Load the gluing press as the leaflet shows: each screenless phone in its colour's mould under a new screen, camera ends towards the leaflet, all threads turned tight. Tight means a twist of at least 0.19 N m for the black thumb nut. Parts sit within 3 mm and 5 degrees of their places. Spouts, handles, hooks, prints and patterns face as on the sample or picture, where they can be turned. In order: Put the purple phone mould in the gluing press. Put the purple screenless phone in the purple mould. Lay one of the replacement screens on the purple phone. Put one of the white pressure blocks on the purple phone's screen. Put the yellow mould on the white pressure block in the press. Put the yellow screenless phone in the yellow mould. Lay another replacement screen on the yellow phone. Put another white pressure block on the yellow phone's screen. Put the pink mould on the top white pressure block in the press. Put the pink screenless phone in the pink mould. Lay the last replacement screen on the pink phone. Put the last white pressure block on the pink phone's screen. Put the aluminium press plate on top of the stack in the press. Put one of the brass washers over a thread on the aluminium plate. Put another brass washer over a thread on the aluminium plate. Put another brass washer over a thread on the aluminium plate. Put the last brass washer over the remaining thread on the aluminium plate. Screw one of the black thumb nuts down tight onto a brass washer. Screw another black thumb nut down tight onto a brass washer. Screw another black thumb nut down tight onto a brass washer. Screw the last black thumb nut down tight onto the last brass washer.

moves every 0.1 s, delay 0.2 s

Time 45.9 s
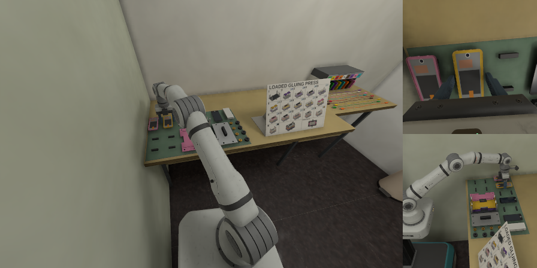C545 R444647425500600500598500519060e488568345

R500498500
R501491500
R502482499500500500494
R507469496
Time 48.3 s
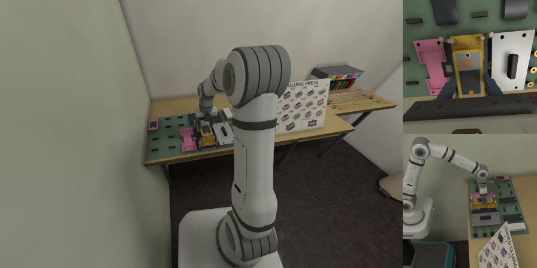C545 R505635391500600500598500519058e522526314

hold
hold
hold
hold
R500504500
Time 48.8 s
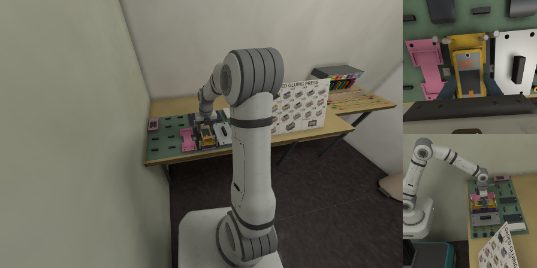C545 R505638391500600500598500519058e521527315

R500508500
R500509500
R500506500
R500503500
hold
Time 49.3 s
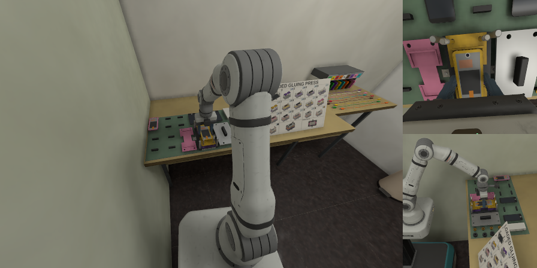C545 R505641391500600500598500519058e521527317

hold
hold
R500500499500500500510
R500500499500500500509
hold
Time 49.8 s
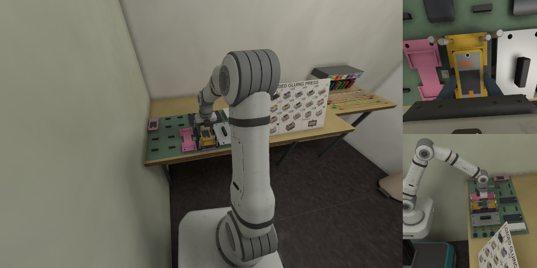C545 R505641391500600500598500519061e521528317

hold
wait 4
R499490501
R498479504
R494467512
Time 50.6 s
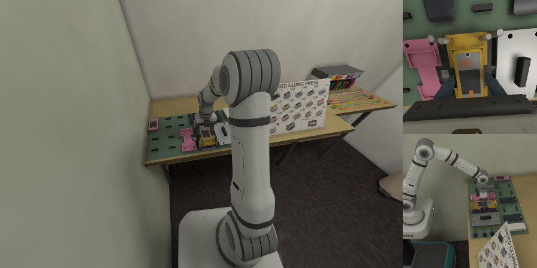C545 R505640391500600500598500519067e521527316

R489463522
R483467535
R478477544
R475490551
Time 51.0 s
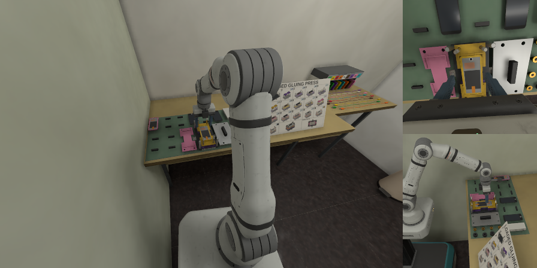C545 R501626399500600500598500519067e520528317

R474500552
R475511551
R477520547
R482533538
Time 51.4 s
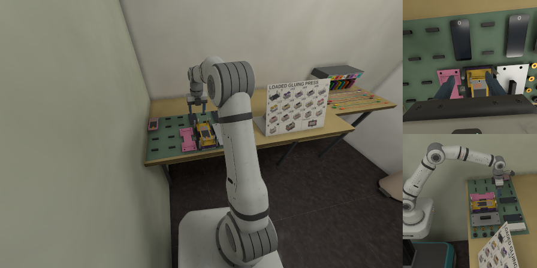C545 R491625420501600500598499519067e514541333

R487541527
R493539514
R497529506
R499515501
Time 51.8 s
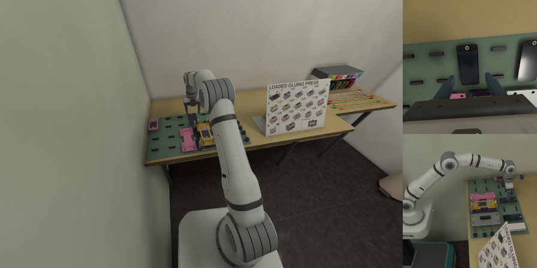C545 R486640432501600500598499519067e509555345

hold
hold
hold
R500504501
R500509502
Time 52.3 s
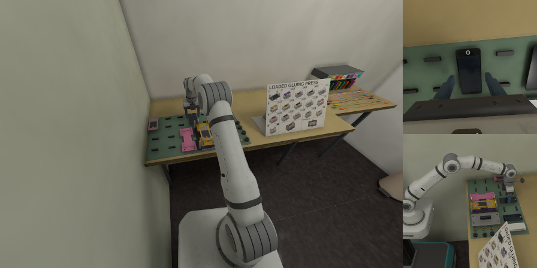C545 R485644432500600500598500519067e509556346

R500511502
R500508501
R500504500
hold
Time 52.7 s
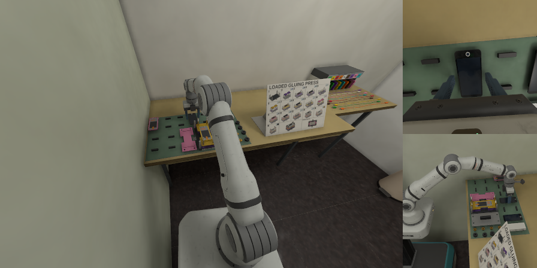C545 R485647433500600500598500519067e509558347

hold
hold
R500499500500500500482
hold
hold
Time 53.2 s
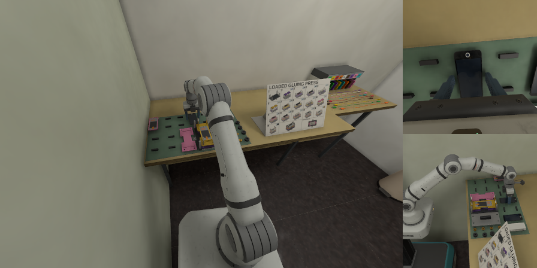C545 R485648433500600500598500519067e509558348

hold
hold
hold
R500495500500500500494
R500488499
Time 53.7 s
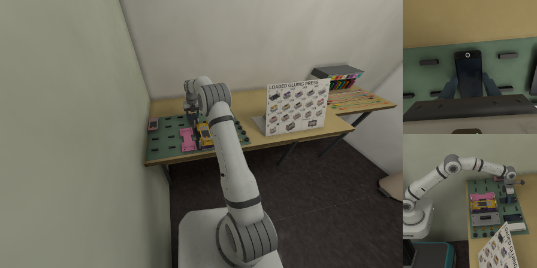C545 R485648433500600500598500519055e509558348

R501476498
R502464496
R505456491
R508453484
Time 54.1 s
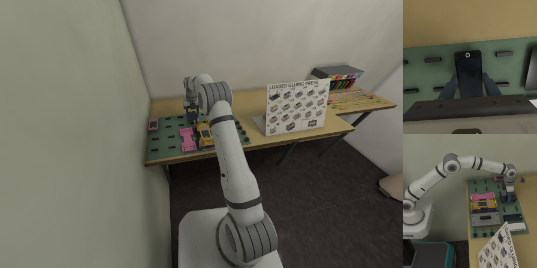C545 R486639432500600500598500519054e509555345

R513461473
R518473463
R522487456
R523495453
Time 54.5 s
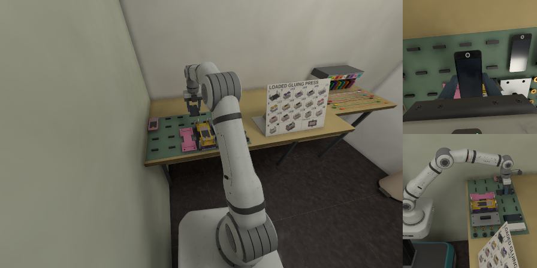C545 R491623420500600501598500519054e513542335

R523499453
R523500453
R521502456499501500500
R518508462
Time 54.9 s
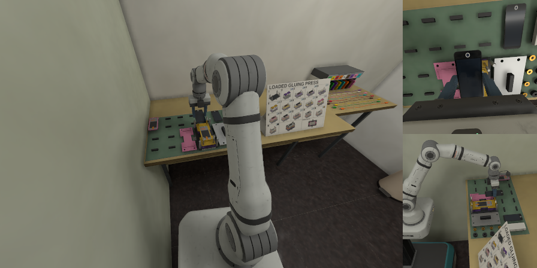C545 R499623404500600501598500519054e519529319

R514518473499500500500
R508529484
R503532493
R501528498
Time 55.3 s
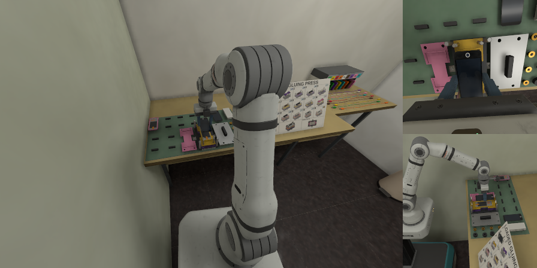C545 R505631391500600500598500519054e522525312

R500517500
R500508500
hold
hold
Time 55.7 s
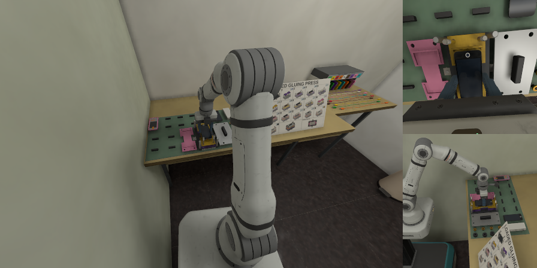C545 R505637391500600500598500519054e521527315

hold
R500501500
R500503500
R500505500
R500505500
hold
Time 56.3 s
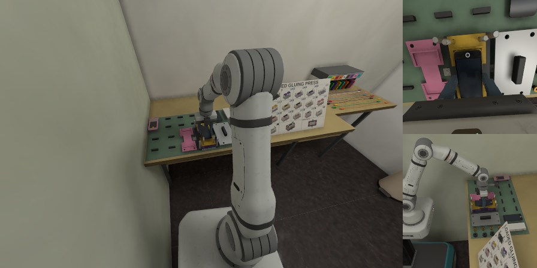C545 R505638391500600500598500519054e521527316

hold
hold
R500500500500500500510
R500500500500500500509
